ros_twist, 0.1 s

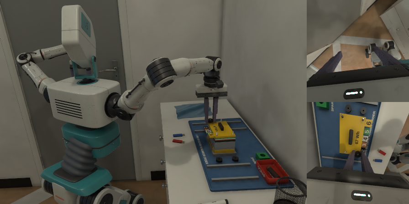R 261 -547 116, 0 0 -100, -52 85 0, 23. L 334 338 157, 0 0 -100, 0 -100 0, 128. Base. Camera -716 -867 610, 79 50 -37, 52 -85 -6

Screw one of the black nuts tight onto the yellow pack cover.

right_twist: {linear: {x: 0.000, y: 0.000, z: 0.000}, angular: {x: 0.00, y: 0.00, z: -0.62}}
right_gripper: {position: 0.034}
left_twist: {linear: {x: 0.000, y: 0.000, z: 0.000}, angular: {x: 0.00, y: 0.00, z: 0.00}}
left_gripper: {position: 0.128}
cmd_vel: {linear: {x: 0.000, y: 0.000}, angular: {z: 0.00}}
